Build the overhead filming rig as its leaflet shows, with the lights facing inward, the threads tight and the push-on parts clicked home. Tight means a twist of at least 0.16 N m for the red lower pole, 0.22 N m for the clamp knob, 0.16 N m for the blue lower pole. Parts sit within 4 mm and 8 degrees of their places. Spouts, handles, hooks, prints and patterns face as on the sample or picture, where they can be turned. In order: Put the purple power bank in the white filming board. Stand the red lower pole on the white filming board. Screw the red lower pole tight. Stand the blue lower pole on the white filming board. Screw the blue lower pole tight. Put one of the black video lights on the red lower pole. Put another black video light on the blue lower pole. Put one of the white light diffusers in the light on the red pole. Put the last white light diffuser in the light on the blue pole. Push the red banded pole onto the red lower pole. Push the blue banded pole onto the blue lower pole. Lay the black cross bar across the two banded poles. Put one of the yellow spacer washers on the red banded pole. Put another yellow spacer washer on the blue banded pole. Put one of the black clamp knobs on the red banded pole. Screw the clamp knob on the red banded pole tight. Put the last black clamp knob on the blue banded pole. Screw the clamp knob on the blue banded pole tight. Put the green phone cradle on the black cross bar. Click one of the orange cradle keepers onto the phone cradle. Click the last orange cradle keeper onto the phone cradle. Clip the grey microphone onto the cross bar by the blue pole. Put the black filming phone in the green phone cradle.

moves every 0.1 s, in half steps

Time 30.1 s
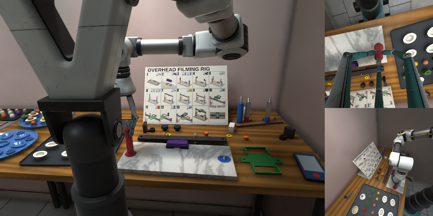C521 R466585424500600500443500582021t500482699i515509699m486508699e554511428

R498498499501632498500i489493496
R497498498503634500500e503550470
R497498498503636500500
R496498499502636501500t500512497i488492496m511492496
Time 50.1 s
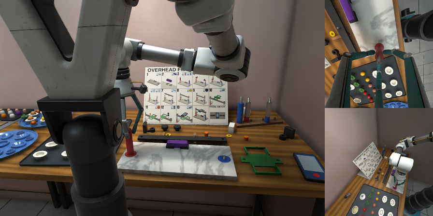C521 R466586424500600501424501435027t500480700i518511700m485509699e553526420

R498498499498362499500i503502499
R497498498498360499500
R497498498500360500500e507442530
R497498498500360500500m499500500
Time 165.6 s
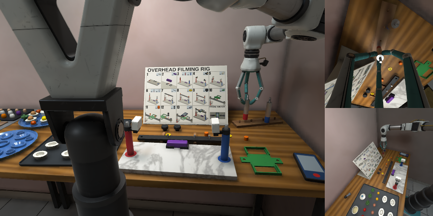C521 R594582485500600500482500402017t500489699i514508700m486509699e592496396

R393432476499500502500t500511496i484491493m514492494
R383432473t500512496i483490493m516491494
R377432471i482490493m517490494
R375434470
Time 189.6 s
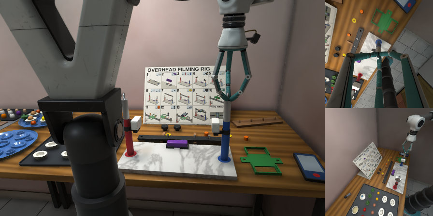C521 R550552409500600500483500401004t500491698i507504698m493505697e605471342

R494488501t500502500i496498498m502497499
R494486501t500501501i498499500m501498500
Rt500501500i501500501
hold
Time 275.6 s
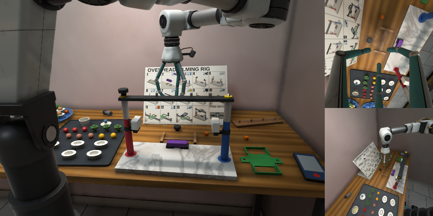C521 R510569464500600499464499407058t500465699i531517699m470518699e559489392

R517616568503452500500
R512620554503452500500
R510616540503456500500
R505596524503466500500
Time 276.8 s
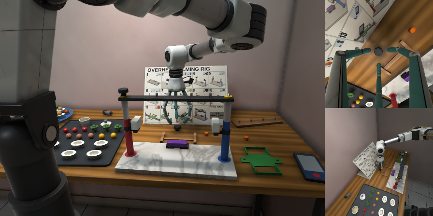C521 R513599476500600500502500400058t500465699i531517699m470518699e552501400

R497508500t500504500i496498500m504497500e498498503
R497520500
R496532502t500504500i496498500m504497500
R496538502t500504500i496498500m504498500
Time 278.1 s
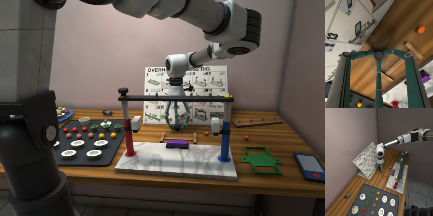C521 R513607476500600500502500400031t500478700i519511700m482510700e550504401

Rt500508497i489493496m512494496
R498498499t500511496i486492495m514492495
hold
hold
Rt500509498
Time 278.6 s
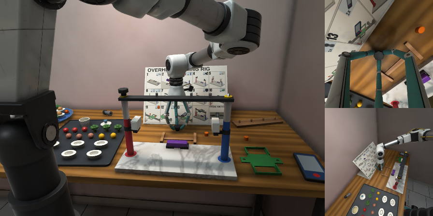C521 R513608476500600500502500400028t500479698i518511699m483510699e550504401

hold
R498498499
hold
hold
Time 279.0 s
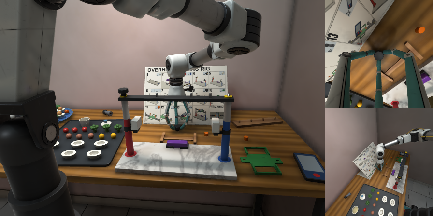C521 R513608476500600500502500400028t500479699i518510699m483510699e550504401

R498484499500498500500
R500466497500494500500
R501436496500472500500
R505414486498448499500
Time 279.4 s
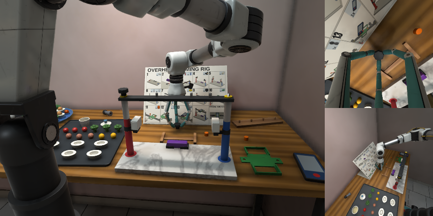C521 R513603476500600500507500400028t500479699i518510699m483510699e551502400

R515398469500418500500
R525392449498398499500
R538394431500388500500
R544398421500386500500
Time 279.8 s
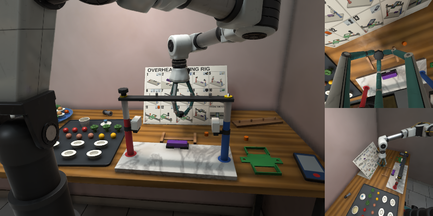C521 R517586469500600500557500418028t500479699i518510699m483510699e558493393

R550406413498386499500
R551410408498388499500
R552414407498390499500
R553416405497390500500
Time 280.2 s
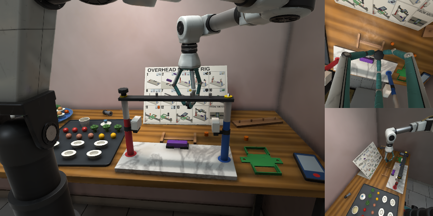C521 R526571454501600501596500471028t500479699i518510699m483510699e566484376

R553418402497392500500
R554418403497392500500
R554420403498392499500
R553418402498390499500
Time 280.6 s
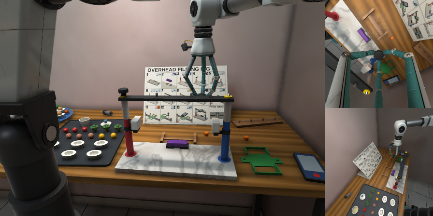C521 R536557438500600501594500533028t500479699i518510699m483510699e570476356

R553418405498390499500
R553418405497390500500
R552422407497392500500e487474383
R551428408498398499500
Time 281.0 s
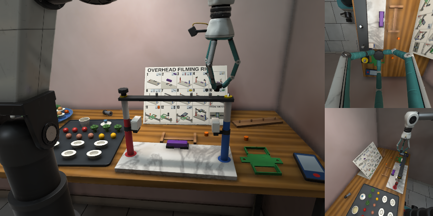C521 R545543422500600500555500583028t500479699i518510699m483510699e568469336

R539444424498416499500
R527460443498438499500
R515478469497464500500
hold
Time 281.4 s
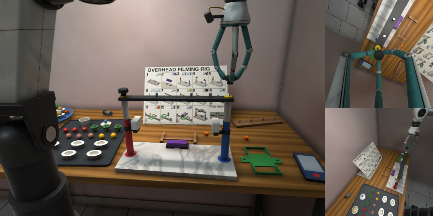C521 R551536411500600500518500598028t500479699i518510699m483510699e565467323

hold
hold
hold
R492508497
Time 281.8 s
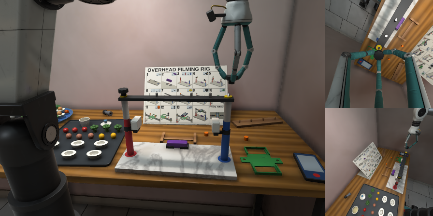C521 R552536410500600500515500599028t500479699i518510699m483510699e565467323

R488522496
R486534495
R486538495501500498500
R491534496
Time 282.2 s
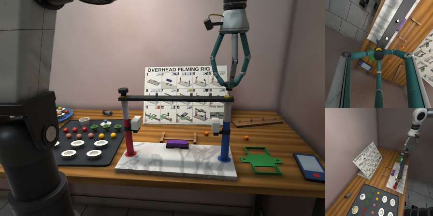C521 R550542410500600500515500599028t500479699i518510699m483510699e565467323

R495526496
R497514498
R497506498
hold
hold
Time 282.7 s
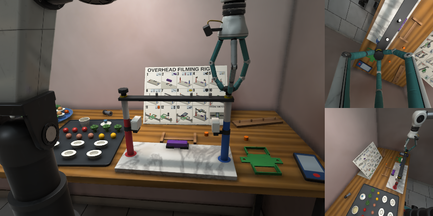C521 R550544410501600500515500599028t500479699i518510699m483510699e565467322

R497500500500522500500t500510497i485491495m515491494
R497498500500550500500t500511497i484491495m516490494
R496498499500586500500t500512496i483491494e500502497
R497498498500612500500
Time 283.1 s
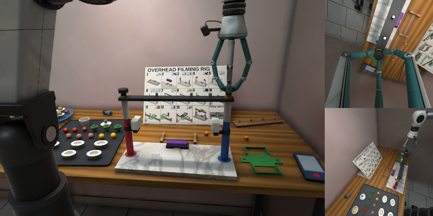C521 R550544410501600500539500592028t500479699i518510699m483510699e565467323

R497498498500628500500m516489494
R497498500500634500500e500500497
R497498500500636500500
R496498499502636501500
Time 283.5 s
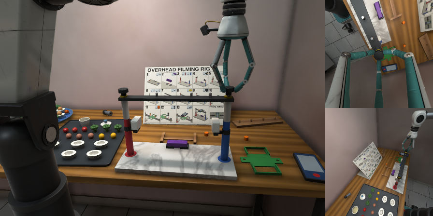C521 R550544410500600499592500540028t500479698i518510699m483510699e565467323

R496498499502638501500e498502493
R496498499501638498500
R497498500500638500500
R497498500500636500500
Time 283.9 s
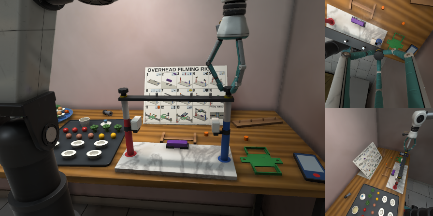C521 R550544410500600500592500461027t500479698i518510699m483510699e565467323

R497498500500638500500e499500494
R498498499501638498500
R497498500501638498500
R497498500501636498500e499500492
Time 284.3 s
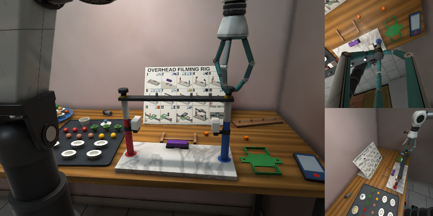C521 R550544410500600500536500407027t500479698i518510699m483510699e565467322

R497498500502636501500
R498498499502638501500
R498498499500638500500
R497498500500638500500e500504497
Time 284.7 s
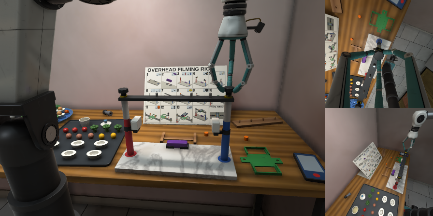C521 R550544410500600501457500409027t500479698i518510699m483510699e565466322

R497500500500638500500
R498500499500638500500
R498498499500638500500
R498498499500636500500
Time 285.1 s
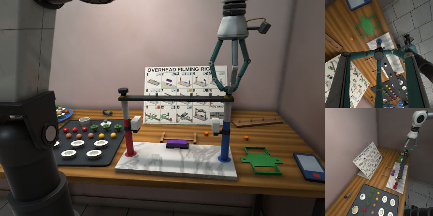C521 R550545410500600500405500468027t500479698i518510699m483510699e565467322

R498498499501636498500e498502499
R498498499501638498500
R498498499500638500500
R498498499500634500500
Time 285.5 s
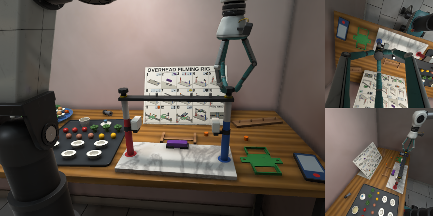C521 R550545410501600500407501537027t500479698i518510699m483510699e565467322

R497498498500620500500
R497498498500598500500t500511497i483492494m515488494e500504497
R497498498500562500500
R498498499500532500500
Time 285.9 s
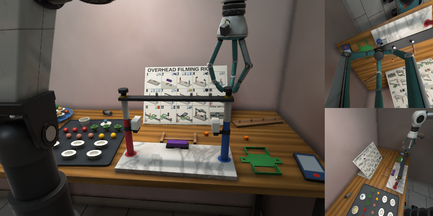C521 R550545410501600500453500588028t500479698i517511699m483510699e565467322

hold
hold
hold
hold
R497498498500494500500t500506498i491495497m508494497
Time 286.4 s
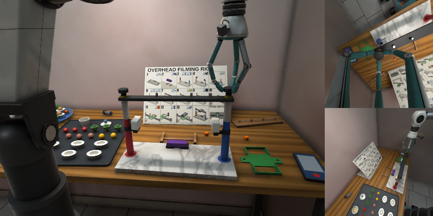C521 R550545410501600500458500591028t500479698i517511699m483510699e565467323

R497498498500484500500t500499500i500500501m500500501
R497498498500458500500i501500500m499500500
R497498498500432500500t500499500i501500500m499501500
R497500500500402500500t500498500i502500499m499501499
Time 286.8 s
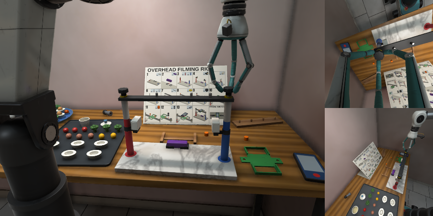C521 R550545410500600500440500580032t500478698i519512699m480510700e565467322

R497498500500384500500t500497500i502501500m499502500
R497498500500374500500t500499500i502501500e499502494
R497496498498370499500i502501500m497502500
R497498498498368499500t500499501i502501500
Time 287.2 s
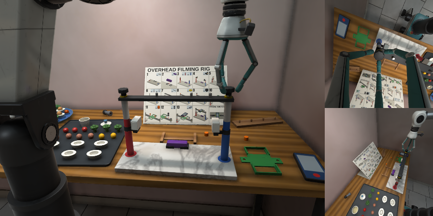C521 R550545410500600500403500523036t500476698i521513699m479512699e565467322

R496496499500368500500t500498501
R496498499500368500500i501500500e499502492
R497498498500368500500t500499500
R498498499500368500500
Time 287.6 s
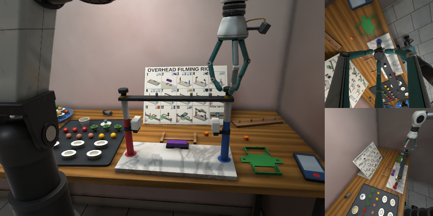C521 R550545410500600500410500456040t500474699i523514699m477513699e565467322

R498496499500368500500
R497496500500368500500e499504494
R496496499500368500500
R497498498500368500500
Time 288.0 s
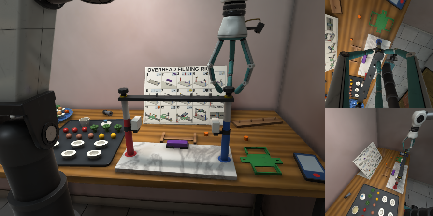C521 R550545410500600500476500403040t500473699i523513699m477513699e565467322

R497498498498368499500
R497498498498368499500
R497498500500368500500e499502494
R497498500500368500500
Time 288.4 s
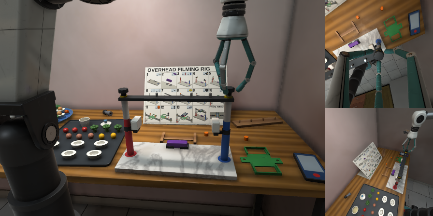C521 R550545410501600500542499409040t500473699i523513699m477513699e565467323

R498498499500368500500
R497496498500368500500
R497496498500368500500e498504496
R497498498500368500500
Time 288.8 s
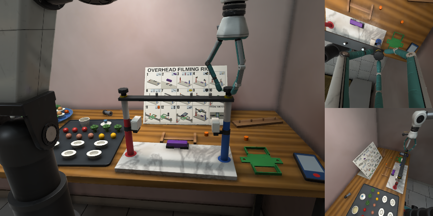C521 R550545410501600500597499474040t500473699i523513699m477513699e565467322

R498498499500368500500
R498498499500368500500
R496498499498368499500
R496498499498368499500e500504500
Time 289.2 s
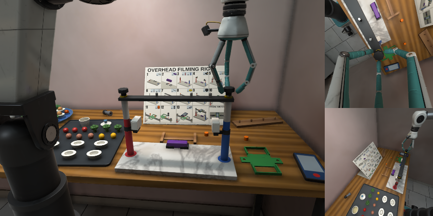C521 R550545410500600500587500549040t500473699i523513699m477513699e565467322

R496496499500370500500
R498496499500384500500
R498498499500406500500
R497498498500440500500
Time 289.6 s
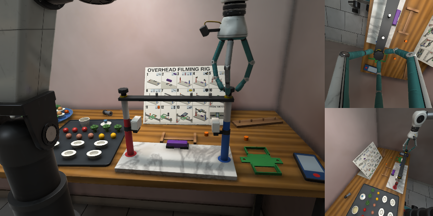C521 R550545410500600500535499594040t500473699i523513699m477513699e565467322

hold
hold
hold
hold
Rt500502500i498499500m502499500
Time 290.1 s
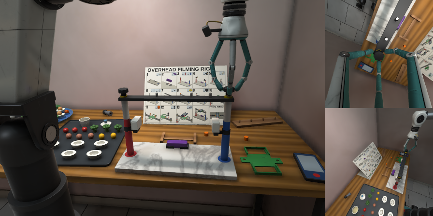C521 R550545410500600500523500597040t500473699i523513699m477513699e565467322

R497498500500504500500t500504500i496498500m504498500
R497498500500508500500t500504500
R497498500500512500500t500504500i497498500m504498500
R498496499500522500500t500504500i497498500m504498500
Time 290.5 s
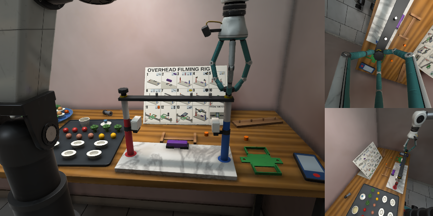C521 R550545410500600500526500596032t500477699i519511699m481511699e565467322

R497496498500538500500t500499500i496498500m499500500
R497496498500562500500t500503499i496498499m503497499
R496498499500586500500t500509497i489495496m510493496e500506497
R498498499500608500500t500510497i488494496m513492496
